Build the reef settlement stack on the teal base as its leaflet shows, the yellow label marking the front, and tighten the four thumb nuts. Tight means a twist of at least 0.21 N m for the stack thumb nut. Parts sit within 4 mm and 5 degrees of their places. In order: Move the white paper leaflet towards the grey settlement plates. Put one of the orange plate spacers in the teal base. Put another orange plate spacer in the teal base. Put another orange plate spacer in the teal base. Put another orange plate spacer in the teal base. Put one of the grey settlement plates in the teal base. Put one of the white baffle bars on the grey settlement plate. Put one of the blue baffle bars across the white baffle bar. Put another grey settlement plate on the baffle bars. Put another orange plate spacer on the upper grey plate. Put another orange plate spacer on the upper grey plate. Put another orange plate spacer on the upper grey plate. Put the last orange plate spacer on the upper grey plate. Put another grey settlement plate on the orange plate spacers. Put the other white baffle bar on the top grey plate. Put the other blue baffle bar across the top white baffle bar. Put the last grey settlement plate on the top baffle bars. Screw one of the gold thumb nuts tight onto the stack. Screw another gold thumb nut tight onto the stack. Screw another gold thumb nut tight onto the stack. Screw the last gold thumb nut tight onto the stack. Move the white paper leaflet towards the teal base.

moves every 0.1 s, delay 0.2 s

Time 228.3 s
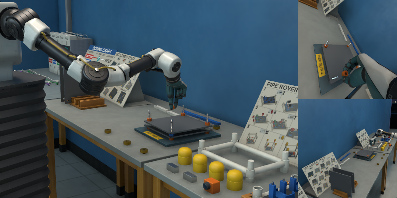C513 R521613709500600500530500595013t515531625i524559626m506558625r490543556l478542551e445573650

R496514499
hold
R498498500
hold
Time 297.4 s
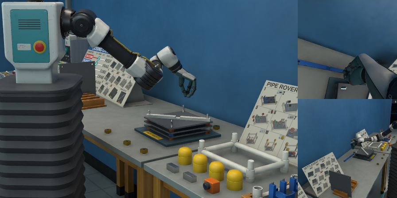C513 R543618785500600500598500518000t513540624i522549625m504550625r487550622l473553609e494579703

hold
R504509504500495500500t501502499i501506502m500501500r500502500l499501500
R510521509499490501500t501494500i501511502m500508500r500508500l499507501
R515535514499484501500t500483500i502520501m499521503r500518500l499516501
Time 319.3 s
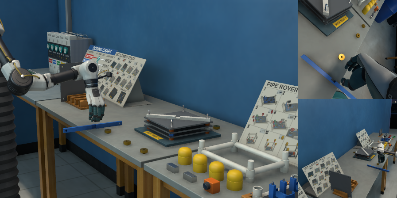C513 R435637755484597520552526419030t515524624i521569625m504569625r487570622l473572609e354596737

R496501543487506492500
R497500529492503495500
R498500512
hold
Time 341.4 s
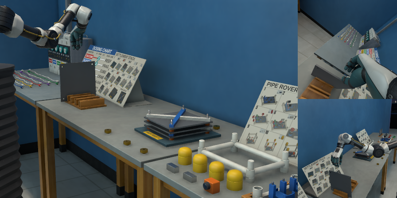C513 R389574907501600500446500584021t515529625i521565626m504565625r487565622l473567609e365554826

hold
hold
hold
hold
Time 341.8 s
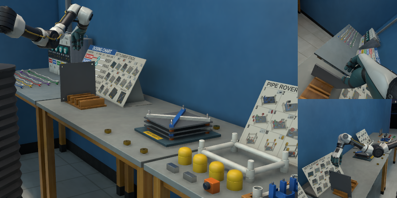C513 R391574907500600500446499584021t515529625i521565626m504565625r487565622l473567609e365554826

hold
hold
R500512500
R499526500499500500500
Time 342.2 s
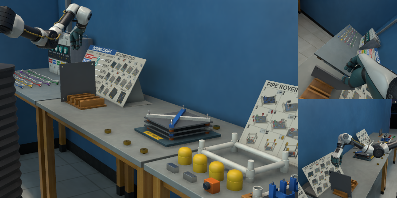C513 R389574907500600500446500584021t515529625i521565626m504565625r487565622l473567609e365554826

R499535500
R499531500
R499519499
R499506499501500500500
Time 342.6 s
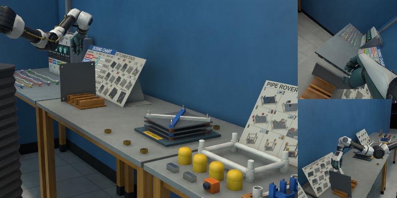C513 R390583907500600499446500584021t515529625i521565626m504565625r487565622l473567609e365557825

hold
hold
R498511499
R498524499500500499500
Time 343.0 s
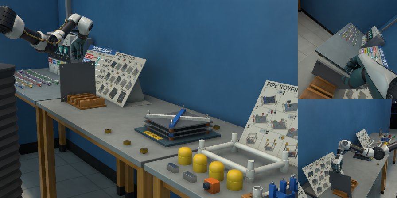C513 R390588907500600500446500584021t515529625i521565626m504565625r487565622l473567609e364559824

R498534499
R499533500
R498534499
R498532499
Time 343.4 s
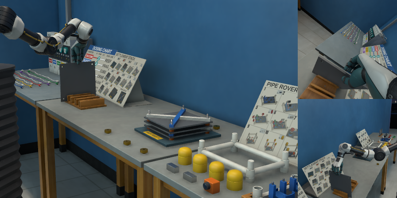C513 R390599908500600500446500584021t515529625i521565626m504565625r487565622l473567609e364563823

R498528499
R499521499
R499510499
hold
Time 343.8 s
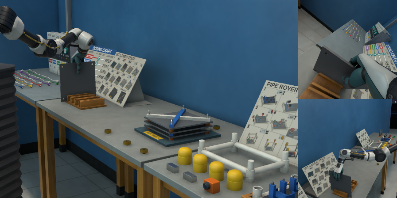C513 R390611907500600500446500584021t515529625i521565626m504565625r487565622l473567609e363565822

hold
Rt500507500i500494500m500495500r500495500l500495500
hold
Rt500507500i500493500m500495500r500495500l500495500
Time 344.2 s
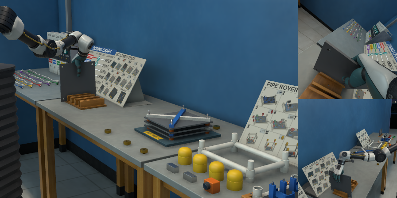C513 R390614907500600500446500584020t515529625i521565626m504565625r487565622l473566609e363565822

Rt500506500i500493500m500495500r500495500l500495500
Rt500506500i500493500m500495500r500495500l500495500
Rt500506499i500493499m500495499r500495500l500495500
Rt500501499i500498499m500494500r500495500l500495500
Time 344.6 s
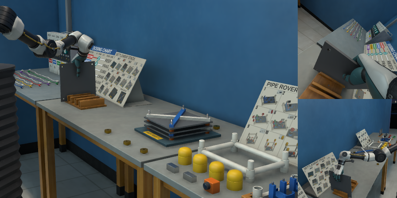C513 R390614907500600500446500584005t515537625i521557626m504558626r487558622l472559609e363565822

Rt501508497i500495498m500499499r500492500l500493500
Rt501515495i499492497m500499499r500498499
Rt502522493i499490497m500499498r501497499
Rt502523492m500497498r501496498
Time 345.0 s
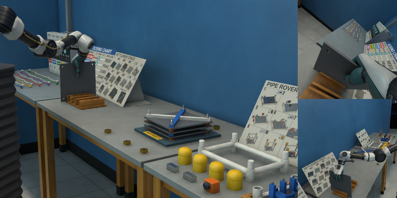C513 R390614907500600500446500584003t515536625i521554626m504555625r487553623l472552610e363565822

Rt502521493r501497499l501498499
hold
hold
R498484500
R499469500500501500500
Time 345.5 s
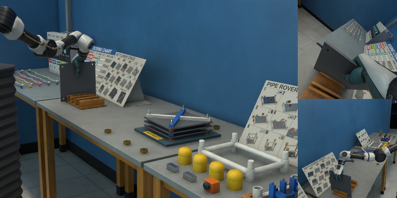C513 R390614907500600500446500584001t515538625i521554626m504555625r488554622l472552610e363565822

R499458501498506499500
R499458500495511498500
R498465500492516497500
R499473500490520496500i499488495
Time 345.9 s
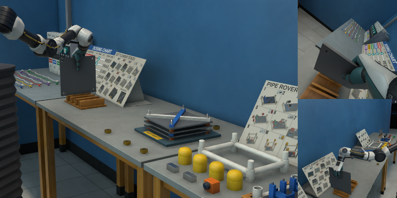C513 R390601907501600496452504588001t515538625i521555627m504554625r488553622l473551609e362564823

R499479499489522497500
R499482498489522498500
R499483497490522499500
R497485497491522499500
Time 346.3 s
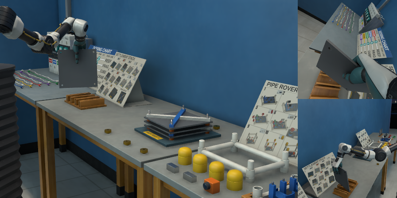C513 R391593907501598481480519596001t515539625i521555626m504555625r488553622l473551609e358559827

R497487497491522500500
R495490496491523501500
R496491495492523502500
R495493495492522503500
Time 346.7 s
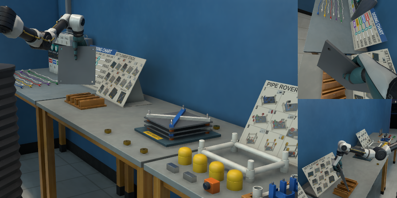C513 R390588905493595469510531594001t515539625i521555626m504555625r488553622l473550609e356554830

R494493496492522503500
R493494497492522503500
R493496496492523504500t500519492m500498499
R493496496493523504500
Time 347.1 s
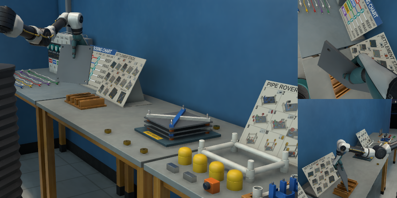C513 R387587904478591464537542583001t515539625i521555626m504555624r488553622l473550609e355550832

R493496496493522505500
R493496497494522505500
R492496498494523506500
R491496499495523506500
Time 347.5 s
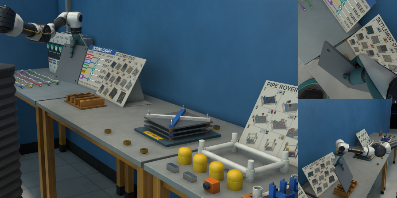C513 R385586903462586465555551566001t515539625i521555626m504555625r488553622l473550609e355547833

R491495499495523507500
R491496499495522508500
R491495501496522509500
R490495502497522510500
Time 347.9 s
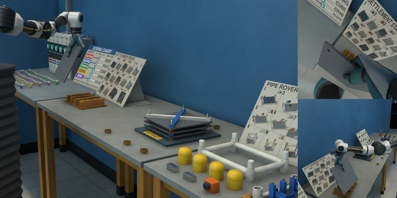C513 R381585903442578476568563538001t515539625i521555626m504555625r488553622l473550609e356541834

R489494503498522511500
R489494503498521511500
R490494504499520512500
R490493505500520514500
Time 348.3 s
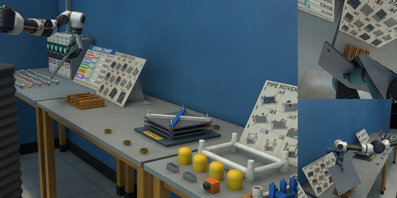C513 R376584906427568493566573514001t515539625i521555626m504555625r488553622l473550609e357540833

R490493506500519515500
R490493507501519516500
R489492508502518516500
R489491508503518516500
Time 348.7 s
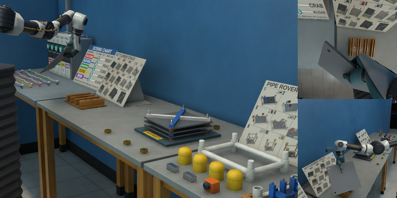C513 R372582910416551516552586498001t515539625i521556626m504555625r488553622l473550609e360544832

R489490509504517517500
R489490510505516518500t499518493r500497498
R488488511507516518500
R487487511508516517500
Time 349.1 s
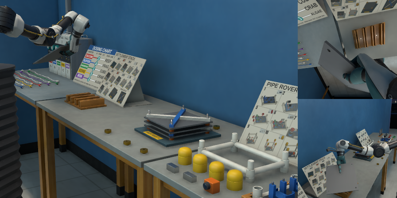C513 R368578915413530539529595492001t515539625i521556626m504555625r488553622l473550609e361553828

R486486510509515517500
R486485510510515517500
R486483510511515517500
R487482509512514516500
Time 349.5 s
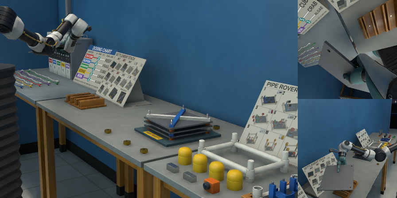C513 R364572921420504560505600500001t515539625i521556626m504555625r487553621l473550609e360565823

R488482508511513514500
R490485506510511512500
R493489503506507508500
hold
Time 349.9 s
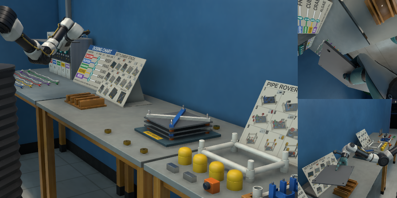C513 R360566925432483572489598513001t515539625i521556626m504555625r487553621l473550609e357573819

hold
R499498499501500500500
hold
hold
